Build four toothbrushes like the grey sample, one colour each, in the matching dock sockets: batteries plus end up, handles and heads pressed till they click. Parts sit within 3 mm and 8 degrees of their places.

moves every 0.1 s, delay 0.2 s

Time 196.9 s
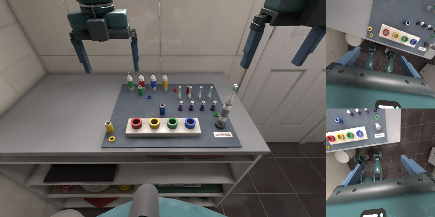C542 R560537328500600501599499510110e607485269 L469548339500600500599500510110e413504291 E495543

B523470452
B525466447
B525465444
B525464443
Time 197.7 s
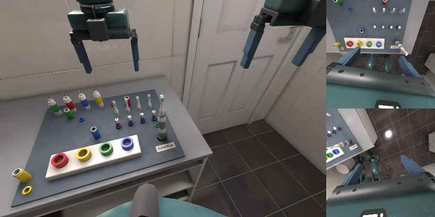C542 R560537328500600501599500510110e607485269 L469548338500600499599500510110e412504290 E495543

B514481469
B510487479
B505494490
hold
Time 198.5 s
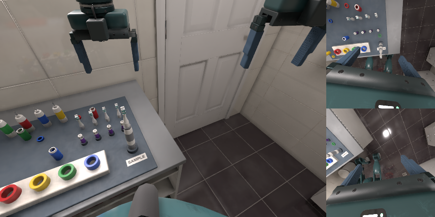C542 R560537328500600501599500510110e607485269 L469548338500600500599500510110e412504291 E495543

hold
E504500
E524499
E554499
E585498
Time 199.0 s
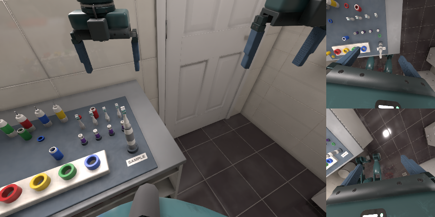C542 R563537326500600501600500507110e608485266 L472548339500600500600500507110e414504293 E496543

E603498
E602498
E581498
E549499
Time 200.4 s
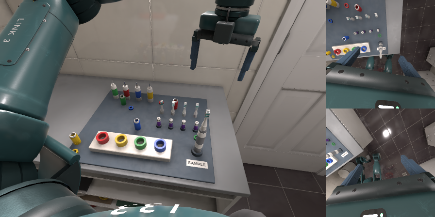C541 R605537279501600501588500453110e611485204 L534548339500600500589500454106e459504331 E529542

L460529509500494500460
L459532510500493500460
L459533510500493500466e459516499
L460534509500493500500e461516497
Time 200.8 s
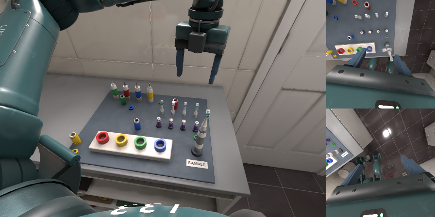C541 R605537279501600501588500453110e611485204 L519557342500600500591500460070e442511333 E529542

L461535509500493500500e463519496
L461536509500493500500e465521494
L461537509500492500500e466520491
L462537509500493500500
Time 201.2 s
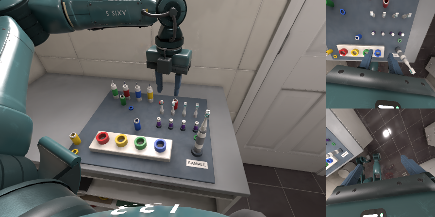C541 R605537279501600501588500453110e611485204 L499575346500600500596500471040e425519331 E529542

L464538508500494500500
L465538508500494501500
L468538507500494501500
L474535506500495500500
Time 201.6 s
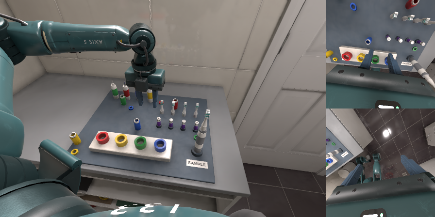C541 R605537279501600501588500453110e611485204 L485589349500600500598500480040e412528326 E529542

L485527503
L494517502
L499508501
hold
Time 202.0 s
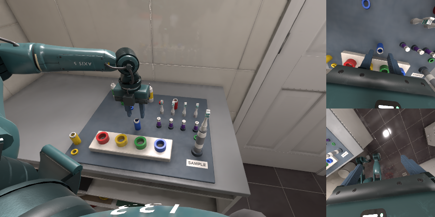C541 R605537279501600501588500453110e611485204 L475604351500600500599500485040e407533323 E529542

hold
hold
L500500500
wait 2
L500506499500499500500
L501512498
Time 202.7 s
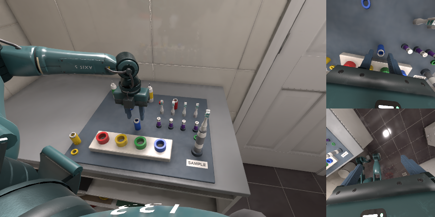C541 R605537279501600501588500453110e611485204 L475604352500600500599500486040e407533323 E529542

L501516499
L501516500e504501503
L500513500
L500509500
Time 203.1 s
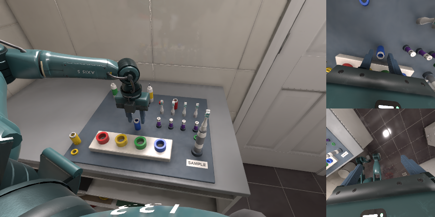C541 R605537279501600501588500453110e611485204 L476611351500600500599500486040e408535324 E529542

hold
L500501500
L500500500500500500460
hold
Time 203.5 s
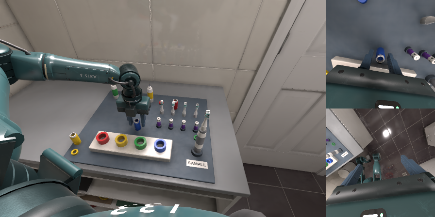C541 R605537279501600501588500453110e611485204 L476613351500600500599500486040e409535324 E529542

hold
hold
hold
hold
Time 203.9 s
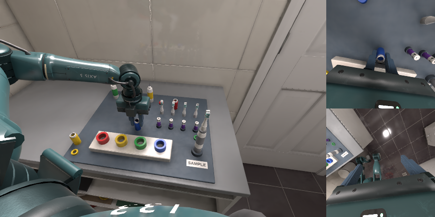C541 R605537279501600501588500453110e611485204 L476613351500600500599500486024e409535324 E529542

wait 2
L501493499
L503486496
L511480488
L519476479
L525476472
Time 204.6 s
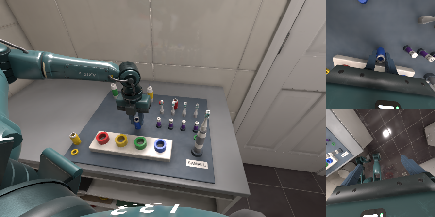C541 R605537279501600501588500453110e611485204 L478608349500600500599500486024e409534324 E529542

L529478468e519486510
L530481466
L530484467
L527490470
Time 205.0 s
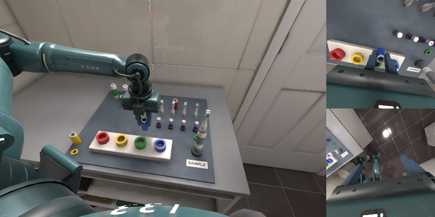C541 R605537279501600501588500453110e611485204 L488599337500600500599500486024e416528328 E529542

L522497475
L513505485
L505509495
L501507499
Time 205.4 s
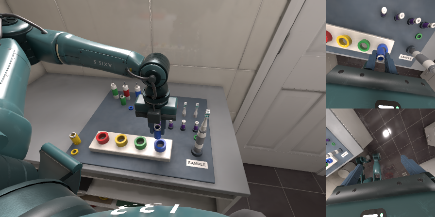C541 R605537279501600501588500453110e611485204 L499596325500600500599500486024e426526333 E529542

hold
hold
hold
hold
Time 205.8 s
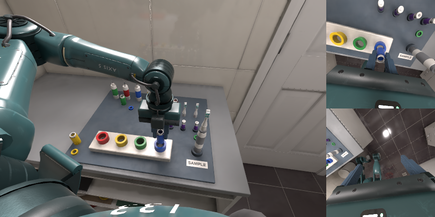C541 R605537279501600501588500453110e611485204 L499598325500600500599500486024e426527333 E529542

L499506501
L499511501
L499511500
L500509500
L500512500
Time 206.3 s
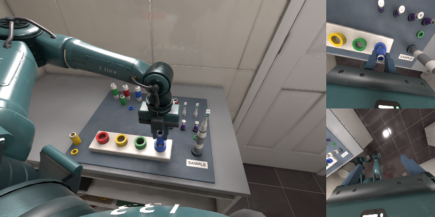C541 R605537279501600501588500453110e611485204 L499601325500600500599500486024e426529333 E529542

L500514500
L500513501e503501501
L500507500e502499501
L500503500
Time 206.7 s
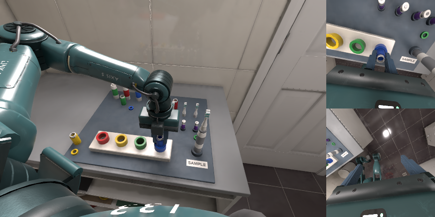C541 R605537279501600501588500453110e611485204 L499606325500600500599500486024e427530334 E529542

hold
hold
hold
L500501500500499500512
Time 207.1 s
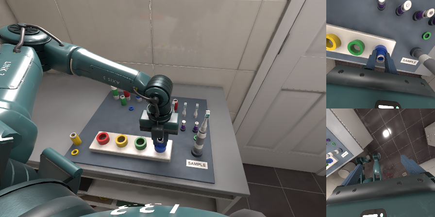C541 R605538279501600501588500453110e611485204 L499607325500600500599500486024e427531334 E529542

hold
L500501500500500500500
hold
L500499500
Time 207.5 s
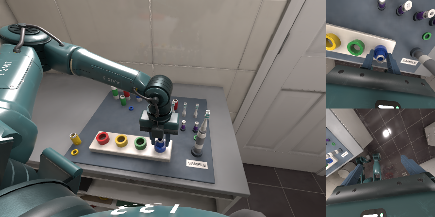C541 R605538279501600501588500453110e611485204 L499608325500600500599500487036e428531334 E529542

L500492500
L500484502500500500504
L503480512
L507480524
L511485536
